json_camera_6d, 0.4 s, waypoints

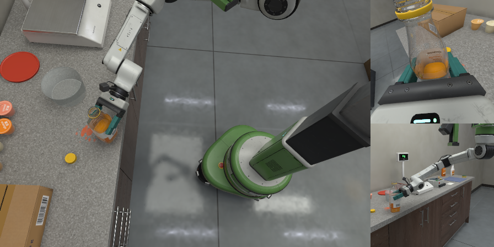R -308 10 833, -48 88 -3, -87 -48 11, 69. Camera 1829, 9 -37 -92
{"arm": {"position": [-0.308, 0.010, 0.833], "rotation": [-0.083, -0.080, -0.993, -0.872, -0.476, 0.111], "gripper": 0.069}}

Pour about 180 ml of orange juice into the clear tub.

{"arm": {"position": [-0.307, 0.006, 0.823], "rotation": [-0.075, -0.077, -0.994, -0.872, -0.478, 0.103], "gripper": 0.063}}
